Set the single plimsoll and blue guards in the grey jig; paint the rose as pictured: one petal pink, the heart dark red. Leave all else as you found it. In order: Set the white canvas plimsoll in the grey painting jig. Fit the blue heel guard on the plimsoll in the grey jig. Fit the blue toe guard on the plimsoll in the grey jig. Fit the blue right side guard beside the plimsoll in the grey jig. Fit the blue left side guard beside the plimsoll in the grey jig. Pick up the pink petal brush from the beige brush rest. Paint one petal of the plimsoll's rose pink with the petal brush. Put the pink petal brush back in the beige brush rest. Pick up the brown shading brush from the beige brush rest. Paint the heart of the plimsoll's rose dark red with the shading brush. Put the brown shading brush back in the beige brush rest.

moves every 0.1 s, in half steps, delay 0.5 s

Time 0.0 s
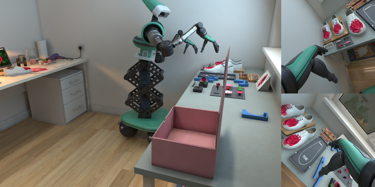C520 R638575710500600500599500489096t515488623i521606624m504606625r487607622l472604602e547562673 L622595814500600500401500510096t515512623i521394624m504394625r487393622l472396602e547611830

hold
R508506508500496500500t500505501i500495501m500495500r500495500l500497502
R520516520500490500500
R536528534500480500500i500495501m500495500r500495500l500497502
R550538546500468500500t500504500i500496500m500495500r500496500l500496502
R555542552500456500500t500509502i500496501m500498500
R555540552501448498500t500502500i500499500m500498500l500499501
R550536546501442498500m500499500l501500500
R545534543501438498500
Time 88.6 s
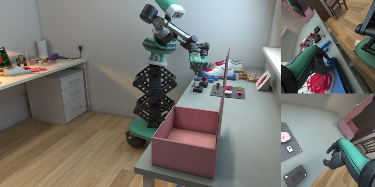C520 R589593602500600500509500400013t515527624i515567626m507543574r490540566l478540559e513501636 L627620718505600497536501593010t515470624i515434626m507456567r490458559l478459554e619577822

L502474445502450509500m500500502l501500501
L504486447502442509500
L504492453500438508500
L504492460499438510500l500501501
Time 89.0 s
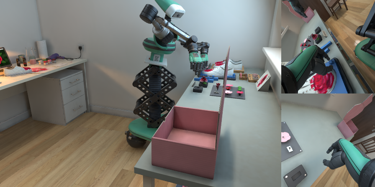C520 R589593602500600500509500400013t515527624i515567626m507543574r490540566l478540559e513501636 L627615718505600498534500594011t515471624i515435626m507456571r490459564l478460558e620575822

L503494466497438510500
L502494468496438509500
L501496465496438509500l501500500
L501494465494440509500
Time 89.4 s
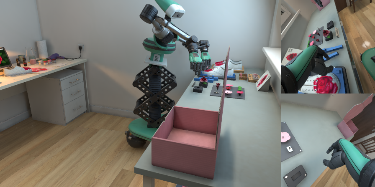C520 R589593602500600500509500400013t515527624i515567626m507543574r490540566l478540559e513501636 L627611707498600500498499600013t515473624i515433626m507456574r490459566l478460559e622575815

L501496463494440507500
L504496460492440506500e493514442
L503498455492446506500e492510438
L504498453493454504500
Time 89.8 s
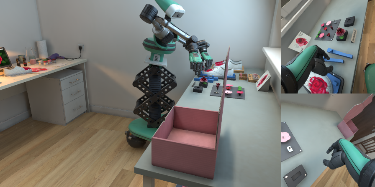C520 R589593602500600500509500400013t515527624i515567626m507543574r490540566l478540559e513501636 L628610700491600496455499589013t515473624i515433626m507456574r490459566l478461559e622578808

L502506459495466503500
L502512468498476501500
L501510482498486499500
L500504494
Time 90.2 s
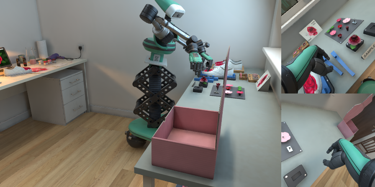C520 R589593602500600500509500400013t515527624i515567626m507543574r490540566l478540559e513501636 L629609691489599487421500562013t515473624i515433626m507456574r490459566l479461559e620583797

hold
hold
L507512498
L514526495499498502500
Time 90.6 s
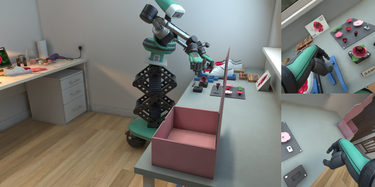C520 R589593602500600500509500400013t515527624i515567626m507543574r490540566l478540559e513501636 L630610683491598482409499542013t515473624i515433626m507456574r490459566l479461559e618584786

L516538496
L514544495
L507540498
L502528499
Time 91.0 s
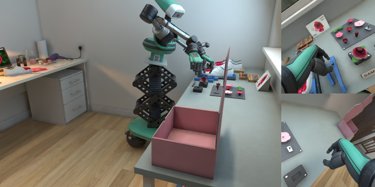C520 R589593603500600500509500400013t515527624i515567626m507543574r490540566l478540559e513501636 L630611683491598481409500541013t515473624i515433626m507456574r490459566l479461559e617585785

L500514500
hold
hold
Lt500498500i500504500
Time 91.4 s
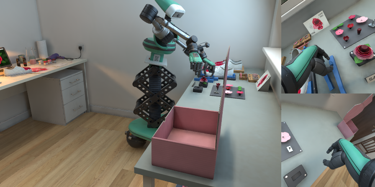C520 R589593602500600500509500400013t515527624i515567626m507543574r490540566l478540559e513501636 L633619682491598481409499541013t515473624i515433626m507456574r490459566l479461559e616587785

Lt500496500i500506500
Lt500496500i500506500
Lt500496500i500507500
Lt500496500i501506500
Lt500496500i501507500
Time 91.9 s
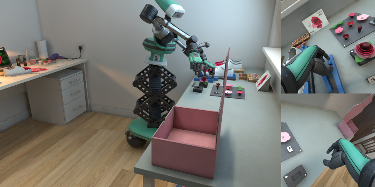C520 R589593602500600500509500400013t515527624i515567626m507543574r490540566l478540559e513501636 L633622681491598481409499541013t515473624i515433626m507456574r490459566l479461559e615588786

Lt500495498i501507497
Lt501484495i503517493m500500498r500500498l500500498
Lt503474489i505526487m500500497r500500497
Lt503472488i505526487l501500497
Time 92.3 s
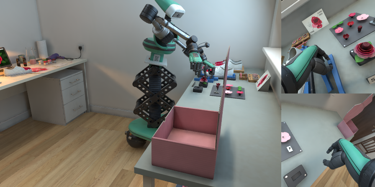C520 R589593602500600500509500400013t515527624i515567626m507543574r490540566l478540559e513501636 L633622682491598481409499541007t515469624i515439626m507456574r490459566l479461559e615588786

L500498500t503472488i505527487m500500497r500500497
L500486500t503473489m500500497r500500497l501499498e508490500
L500470500m500500497l500500498
L500460500t504473489m500500497r500500497l500500498
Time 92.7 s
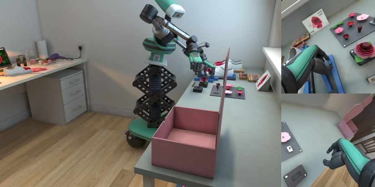C520 R589593602500600500509500400013t515527624i515567626m507543574r490540566l478540559e513501636 L633622682491598481409499541004t515469624i516442626m507456573r490459565l479461559e615588786

L500456500m500500497l500500498
L499460502
L500470500m500500497r500499497l500499498
L500484500
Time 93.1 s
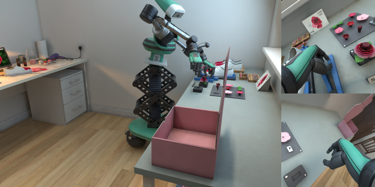C520 R589593602500600500509500400013t515527624i515567626m507543574r490540566l478540559e513501636 L633621681491598481409499541003t515467624i516443625m507456570r490459562l479461556e616587786

L500494500
Lm500499498r500499499l500499499
hold
L501498502
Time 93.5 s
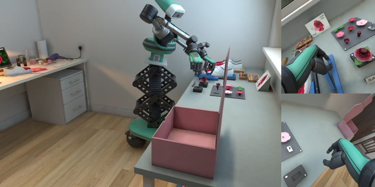C520 R589593602500600500509500400013t515527624i515567626m507543574r490540566l478540559e513501636 L633613682491598481409499541003t515467624i516443625m507456566r490460559l479460553e617585784

L511492511r500499499
L523482523
L534464534
L541448542501500498500
L548436552e525470540
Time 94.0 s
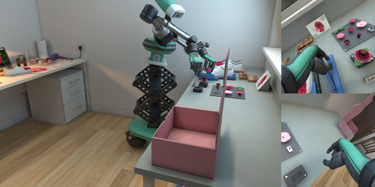C520 R589593602500600500509500400013t515527624i515567626m507543574r490540566l478540559e513501636 L633611682491598481409499541003t515467624i516443625m507455563r490458557l478459551e618584784

L555428560499498498500e525468548
L563430568e519470553
L567440574499498498500e512474557
L570454579
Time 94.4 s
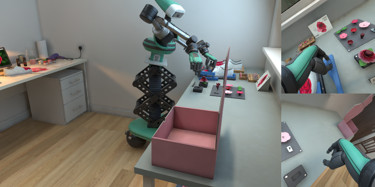C520 R589593602500600500509500400013t515527624i515567626m507543574r490540566l478540559e513501636 L637607686491598481409499540004t515467624i516443625m507455563r490457556l478459551e619583788

L573470583499500498500
L575498584499498498500
L572526579499498496500
L560558561
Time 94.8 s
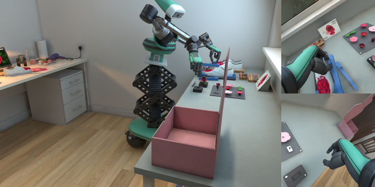C520 R589593602500600500509500400013t515527624i515567626m507543574r490540566l478540559e513501636 L648593698493598480408501540004t515467624i516443625m507455563r490457556l478459551e624577797

L545580543
L525586523
L511578511e481522516
L503560503e487516509
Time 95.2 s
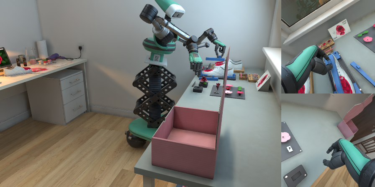C520 R589593602500600500509500400013t515527624i515567626m507543574r490540566l478540559e513501636 L664587715495598479408503539003t515467624i516443625m507455563r490457556l478459551e623574811

L502540501e490512506
L500520500
hold
Lt505473488
